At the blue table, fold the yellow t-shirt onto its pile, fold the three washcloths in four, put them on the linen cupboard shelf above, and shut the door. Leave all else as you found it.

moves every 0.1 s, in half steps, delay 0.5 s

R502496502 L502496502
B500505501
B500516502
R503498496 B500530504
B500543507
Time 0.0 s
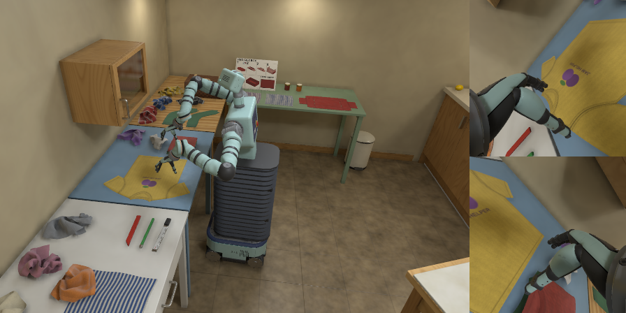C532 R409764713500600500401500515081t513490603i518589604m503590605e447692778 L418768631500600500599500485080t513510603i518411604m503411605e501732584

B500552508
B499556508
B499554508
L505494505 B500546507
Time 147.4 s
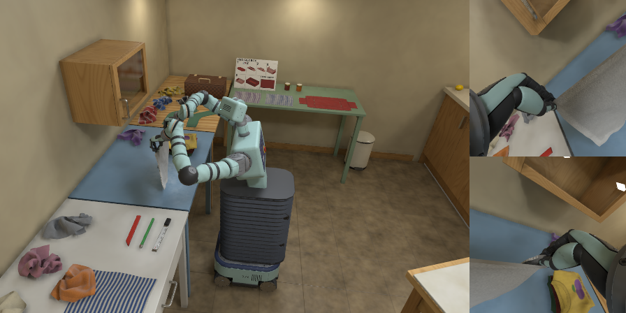C532 R410734682474596489423486562000t513536605i519543606m503540606e459704745 L406734631487599510598514490000t512466604i518459605m503461604e459721559

hold
hold
hold
hold
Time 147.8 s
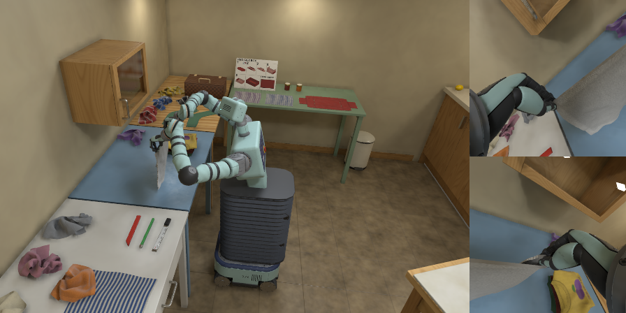C532 R410734682474596489423486562000t513536605i519543606m503540606e459704745 L406734631487599510598514490000t512466604i518459605m503461604e459721559

hold
hold
hold
hold
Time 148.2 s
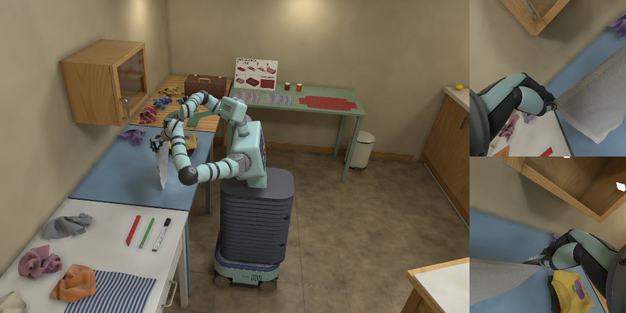C532 R410734682474596489423486562000t513536605i519543606m503540606e459704745 L406734631487599510598514490000t512466604i518459605m503461604e459721559

hold
hold
hold
R502496502 L502496502
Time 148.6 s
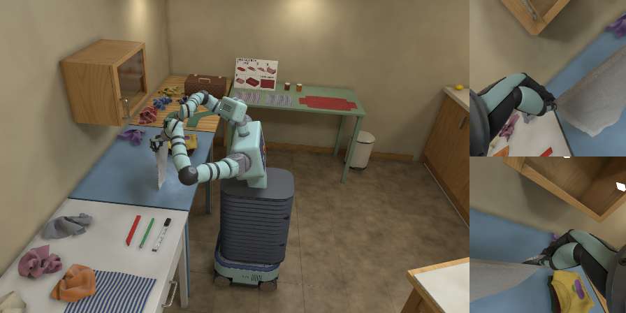C532 R410734682474596489423486562000t513536605i519543606m503540606e459704745 L406734631487599510598514490000t512466604i518459605m503461604e459721559

R500496502 L498496502
R496498503502498502500 L494498501500500502500
R492498503 L492498503499500504500
R488498502504498503500 L488496502499500504500
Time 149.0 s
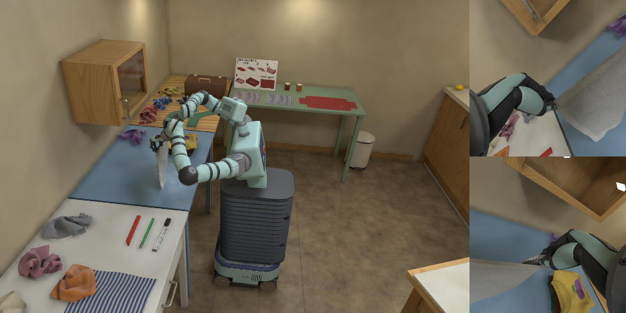C532 R410734682474596489423486562000t513536605i519543606m503540606e459704745 L406734631487599510598514490000t512466604i518459605m503461604e459721559

R485498504503498504500 L484496502501500506500
R481498506503496504500 L479498503501500508500
R477496505505496505500 L475498503501500508500
R471498504505496507500 L471498504501500508500
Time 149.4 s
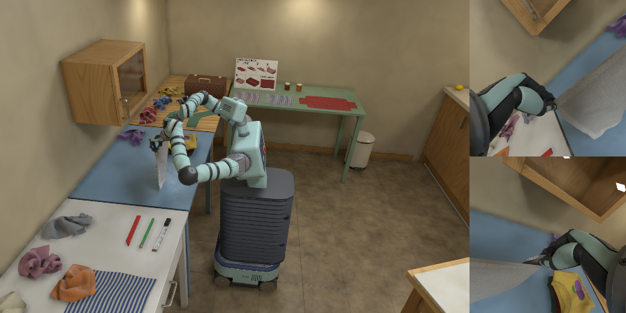C532 R410734683473596489423485562000t513536605i519543606m503540606e459704745 L405734631486599510598515490000t512466604i518459605m503461604e458722559

R469498504507494507500 L467498504501500508500
R465498505509494509500 L463498503501500510500
R461500505507494509500 L461500505500500512500
R459500505507492509500 L457500502500500514500
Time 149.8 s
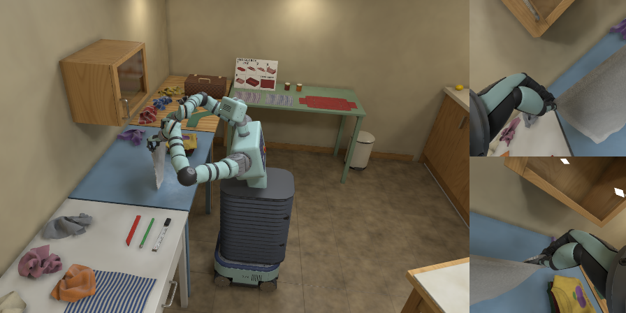C532 R405734683471595491422482560000t513536605i519543606m503540606e458707744 L401734632482598510598519490000t512466604i518459605m503461604e457723560

R457500504509492511500 L455500502500500514500
R457500504511494511500 L455500502502498514500
R455500506509494511500 L455500504502500514500
R451502506508490513500 L451502502502500514500
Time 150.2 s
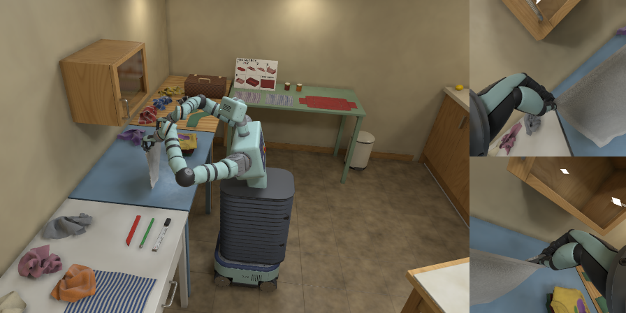C532 R398735684467594495421475556000t513536605i519543606m503540606e456711743 L393734633476597511596525490000t512466604i518459605m503461604e455726562

R449504505508488513500 L447504503502500516500
R447506505506490515500 L445508503500500516500
R447510505506490515500 L447510501500500516500
R457512504506488515500 L458512500502500516500
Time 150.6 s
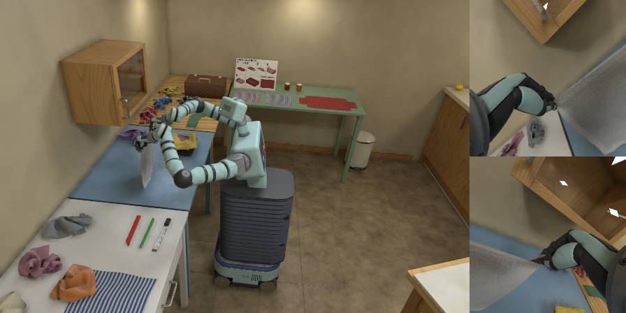C532 R387735684461592499420466550000t513536605i519543606m503540606e453716740 L382735633467594512594534491000t512466604i518459605m503461605e452731565

R471516504506488515500 L472516500502500516500
R496524503505488511500 L494522497500498512500
R518530502501488506500 L517530496
R530534500500490500500 L529534496500500500500
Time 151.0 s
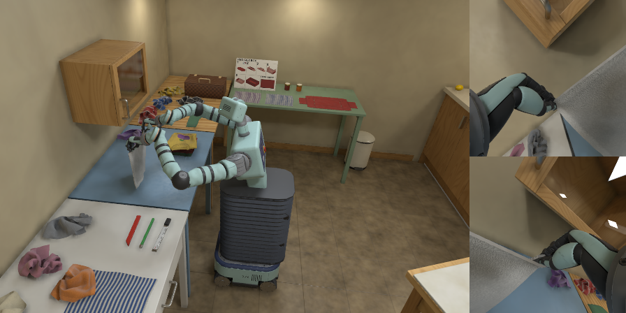C532 R375737685453588501420457542000t513536605i519543605m503540606e452721739 L370737634458590513590543491000t512466604i518459605m503461605e449736569

R534534501498492498500 L535534495
R539532497499494496500 L539532493499500496500
R540530499499496494500 L539530493499500492500
R540528499497496494500 L539530493499500492500
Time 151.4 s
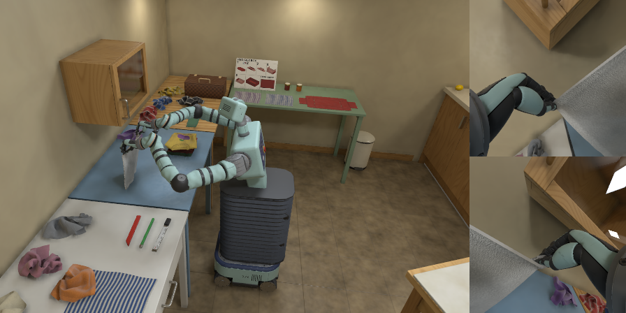C532 R368741685445584501421448533000t513536605i519542605m503540606e451726740 L363741634449585514585552492000t512466604i518459605m503461605e448741569

R543528498497494494500 L541528493499500492500
R543528498499494492500e504508515 L543526494499500492500
R542528500499496492500e504506515 L543526494499500494500
R543528498499496494500 L541528493499502494500
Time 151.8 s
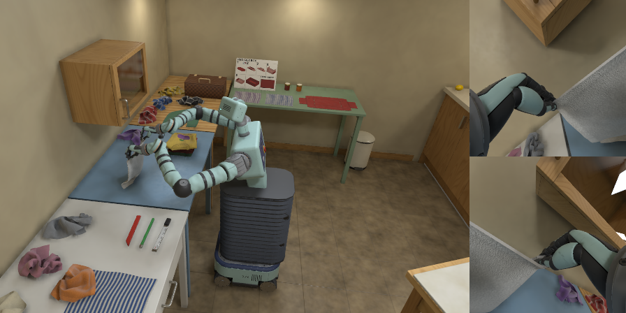C532 R375749684446584497419449529000t513536605i519542605m503540606e452730745 L370749633450585514585552492000t512466604i518459605m503461605e451745565

R541530497499494492500 L539530493497502492500
R538530499497492492500 L539528493499504492500
R538530499497492492500 L539530493499506492500
R540530499499492492500 L539530493497504492500
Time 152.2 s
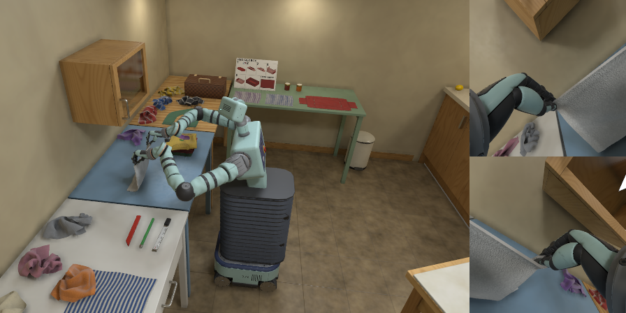C532 R383756682450587494416453527000t513536605i519542605m503540606e453733749 L378756632455588513588547491000t512466604i518459605m503461605e455746560

R540530499499492492500 L539530493497504492500
R538530499499492492500 L537530493499506492500e521496481
R538532499499492492500 L537530495499506492500
R538532499499492492500 L537532493499506492500
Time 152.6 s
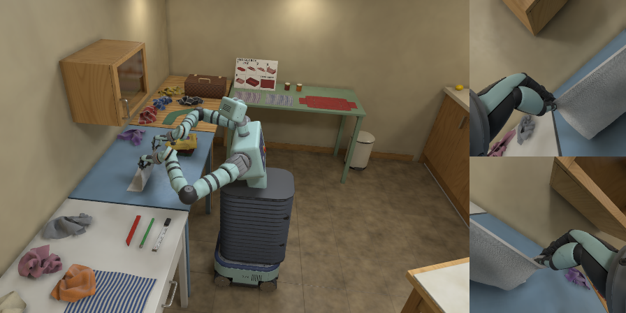C532 R392763681455589490412458524000t513536605i519542605m503540606e454736752 L387763630459590514590542489000t512466604i518459605m503461605e459748556

R538532499499492492500 L537534493499506492500
R539532497499492494500e505512511 L537532493497506492500
R538532499499494494500 L537530493497506494500
R538532499499494494500 L537532493499506494500
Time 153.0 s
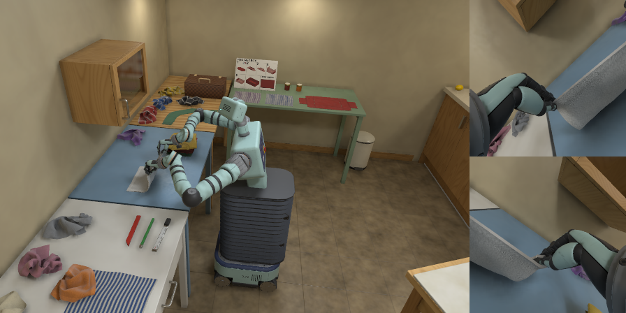C532 R400771680461591487409464519000t513536605i519543605m503540606e455739754 L395771629465593514592537485000t512466604i518459605m503461605e463748552

R538534499499494494500 L537534493499506494500
R536534499501494494500 L537534493499506496500
R536534499501494496500 L537532493499504496500
R536532499501492496500 L535532495499504494500
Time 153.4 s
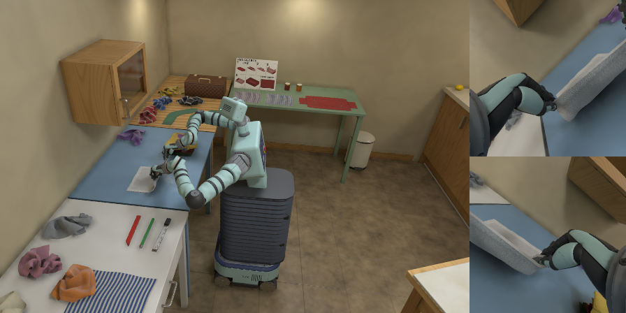C532 R408778679466593484406468515000t513536605i519543605m503540606e455743756 L402778628471594515593532481000t512466604i518459605m503461605e468748548

R536530499501494494500 L533530494497506496500
R534526499499494496500 L533526494499506496500
R530524500 L531522494499504496500
R528520500500496498500e504510503 L527520494498504498500
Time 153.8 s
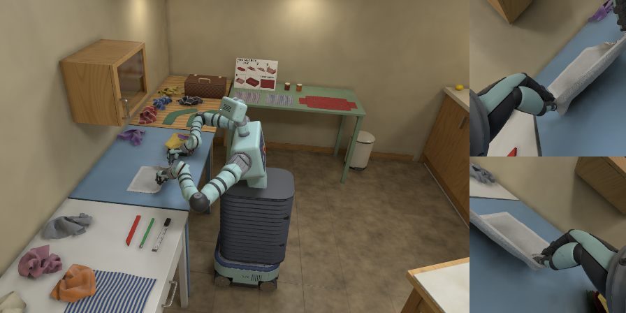C532 R415786677471594482405472511000t513536605i519543605m503540606e456747757 L410786627475595515593528477000t512466604i518459605m503461605e472749545

R526518501 L525518495500504500500
R524514501 L523514495500504500500
R520512501 L519510494
R516508502500498500500 L515508496498502500500
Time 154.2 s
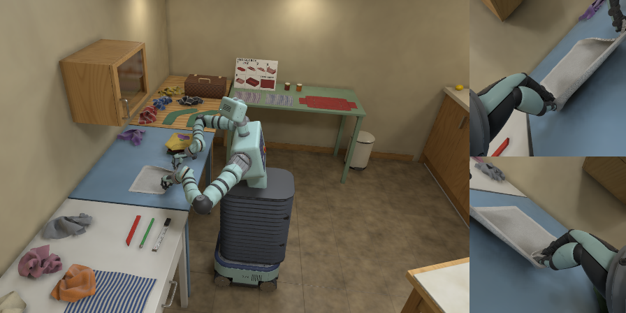C532 R423793676474595481403475507000t513536605i519543605m503540606e457752758 L417793626478596516593525473000t512466604i518459605m503461605e476751543

R514506502 L512506498
R510502503 L508504497
R508500503 L506500497
hold
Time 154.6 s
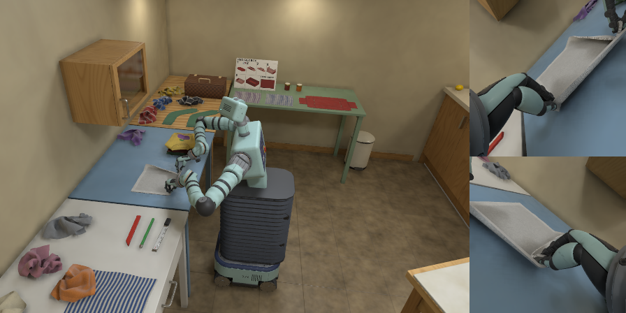C532 R428798676475595480403476506000t513536605i519543605m503540606e458755757 L422798625479596516592525470000t512466604i518459605m503461605e480752541

L502498498
hold
hold
hold
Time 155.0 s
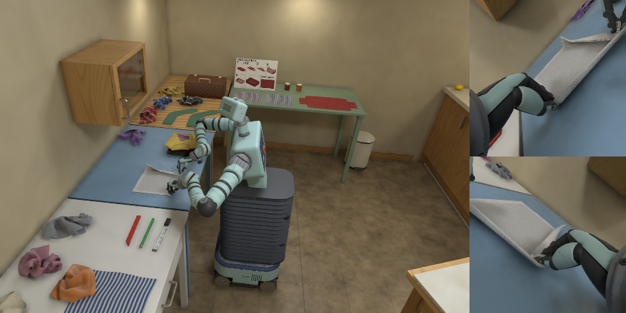C532 R430800675475595480403476506000t513536605i519543605m503540606e458757757 L425800625480597516592525469000t512466604i518459605m503461605e481752541

hold
R503496504502498500500
hold
hold
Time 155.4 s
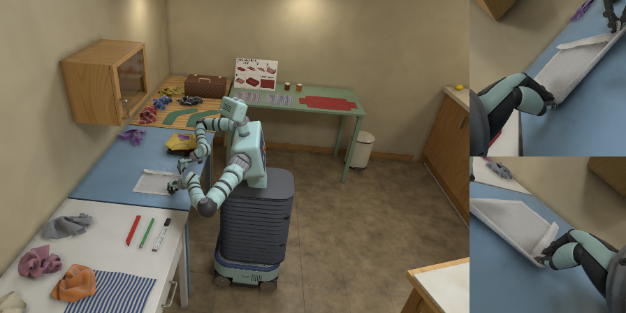C532 R430800675475595480403476506000t513536605i519543605m503540606e458758757 L425800625480597516592524469000t512466604i518459605m503461605e481752541

hold
hold
hold
R501498504
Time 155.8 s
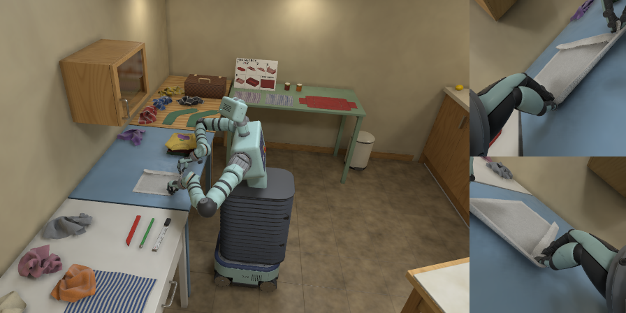C532 R430800675475595480403476505000t513536605i519543605m503540606e458757757 L425800625480597516592524469000t512466604i518459605m503461605e481752541

R499496504t505530482i497481489m502490493
R497496504t502509494i499498497m501504498
R496496503t500487500i499514500m500517500
R494494503t500481501i499517500m501519501
R494494501t497477501i498514499m501519500
Rt498486500i499507499m501509499
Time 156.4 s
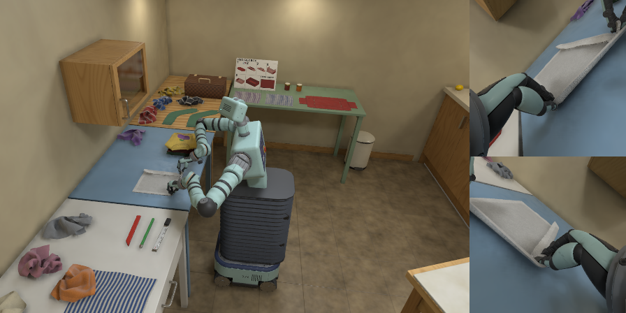C532 R430800675475595480403475505000t513536605i519543605m503540606e458757757 L425800625480597516592524469000t512466604i518459605m503461605e481752541

R498496500t499496500i500502500m500502500
Rt500501500
hold
Ri500499500
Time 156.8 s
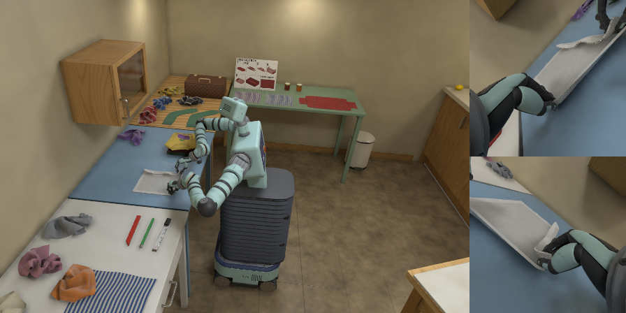C532 R429800675475595481403476505013t515528604i518554605m503553605e458757757 L425800624479597516592524469000t512466604i518459605m503461605e481752541

hold
hold
R500494502
R495490505498500500500
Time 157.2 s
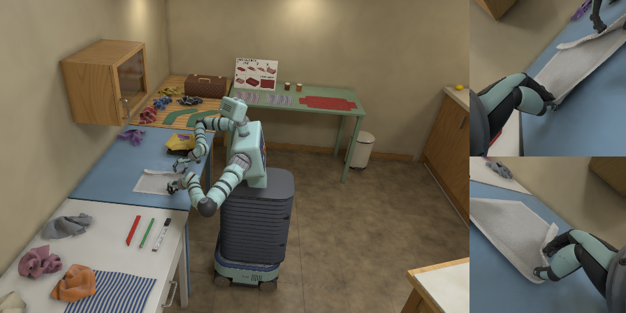C532 R428800675475595481403476504032t513516604i517561605m503561605e458757757 L425800624480597516592524469000t512466604i518459605m503461605e481752541

R491484509
R490482513
R495482520498502500500
R499484526e509482523
R502486531
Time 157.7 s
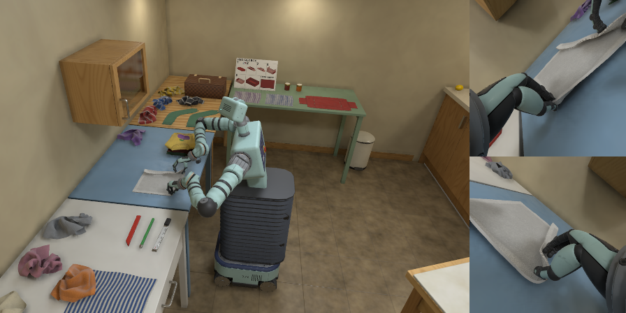C532 R427799675475595480403476504031t513518604i517561605m503561605e458756757 L425800624480597516592524469000t512466604i518459605m503461605e481752541

R506488533
R510490534
R510488534
R510488530
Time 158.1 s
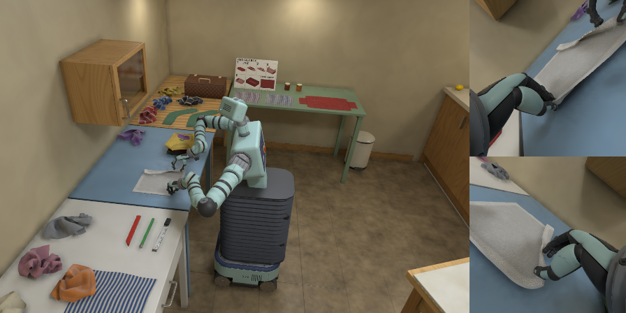C532 R425796678475595479403476506031t513518604i517561605m503561605e459754760 L425800624480597516592524469000t512466604i518459605m503461605e481752541

R509486523502500498500
R506482517509502495500
R503474508513504492500
R502468502513504492500
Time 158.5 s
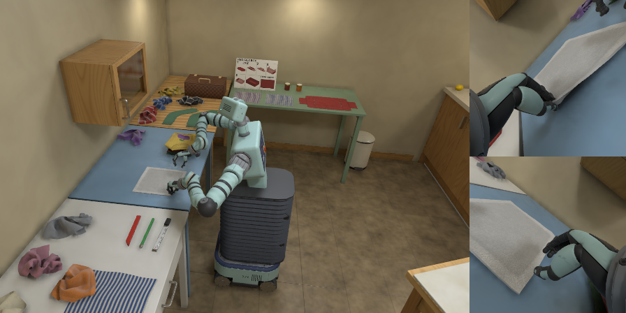C532 R426794686475595479403476506031t513518604i517561605m503561605e462751767 L425800624480597516592524469000t512466604i518459605m503461605e481752541

R502468500511502493500
R502474502509502495500
R502482502506502497500
hold
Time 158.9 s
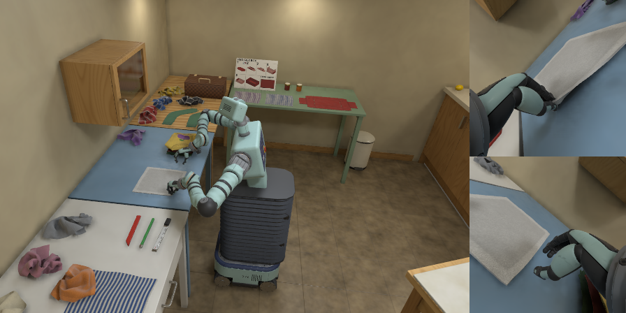C532 R427791690477596483403478506031t513518604i517561605m503561605e465747771 L425800624480597516592524469000t512466604i518459605m503461605e481752541

hold
hold
L504496501t505469482i497521488m501508494
Lt503489494i499503497m500494499
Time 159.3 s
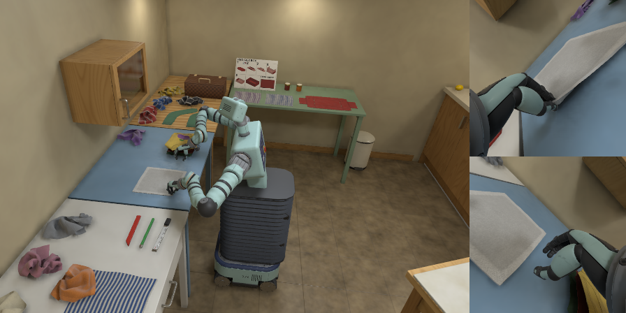C532 R427785691482598491402482506031t513518604i517561605m503561605e462740768 L425800624480597516592524469000t512466604i518459605m503461605e481752541

L506496501t501514500i500481501m500477501
L506496501t501524501i500475501m500474502
L506494499t501526501i499476499m500478500
Lt500515500i499487499m500489499
L506496501t500505500m500497500
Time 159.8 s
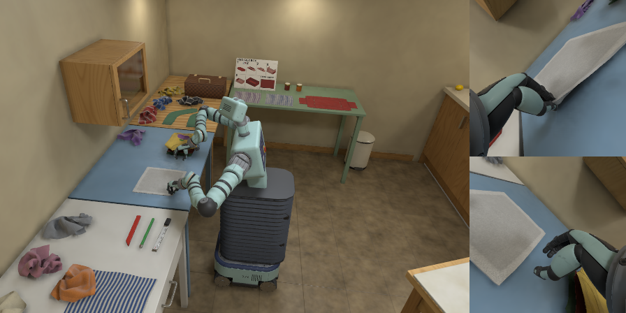C532 R427785691482598492402483506031t513518604i517561605m503561605e462739768 L425800624480597516592524469000t512466604i518459605m504460604e481752541

Li501500500
Lt500499500i501501500
Li500501500
hold
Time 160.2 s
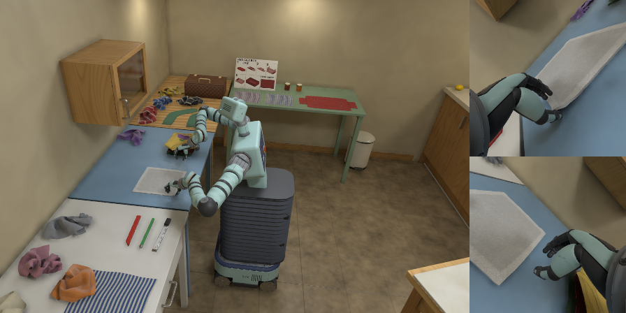C532 R427785691482598492402483506031t513518604i517561605m503561605e462739768 L426800624480597516592524469041t513488605i518434605m503434605e482751540

hold
hold
hold
L504496503
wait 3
R494494499500502498500t500494500i500506500m500506500 L498484502498502498500
R482494496503502496500t500493500i500507500m500507500 L494468503497500494500
R469494494505502493500e488488480 L481456506495498491500
R459494491507504491500 L469450508491496489500
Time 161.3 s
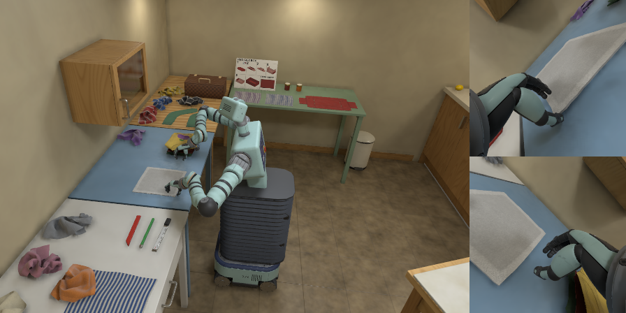C532 R427785691482598492402483506031t513518604i517561605m503561605e462739768 L427799624480597516592524469044t513489604i517433605m503432606e482751540

R455494490507504493500 L454454510489492489500
R455496488507504493500 L442462512489490490500
R455496488505504493500 L435472516491488493500
R455498488503502494500 L435480516491486493500
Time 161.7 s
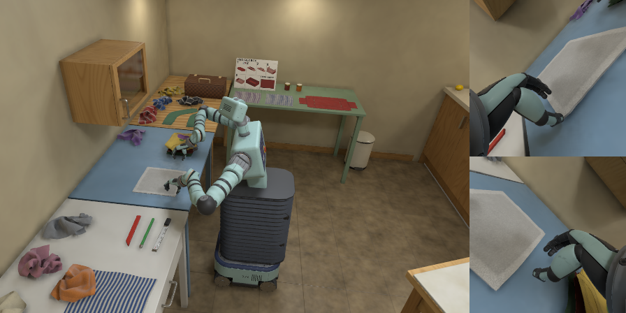C532 R425785690484599494401485507041t513513604i518566605m503566606e461739766 L425795624483598514593521469044t513489604i517433605m503433606e480749541

R457504488501500494500 L436492514493482493500
R459508489499500496500 L438498512497480496500
R469506490498500498500 L450502510499484496500
R481502491500500498500 L469502506500488498500
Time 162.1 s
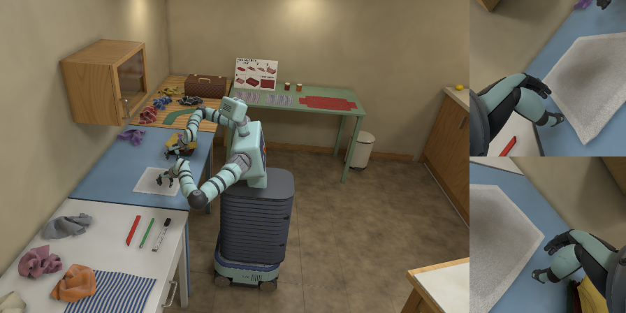C532 R414784688491600500401491509044t513511604i518567605m503568606e457736760 L414787626490599506596511474044t513489604i517433605m503433606e470746547

R492500497 L487500504500494500500
L498498502
hold
hold
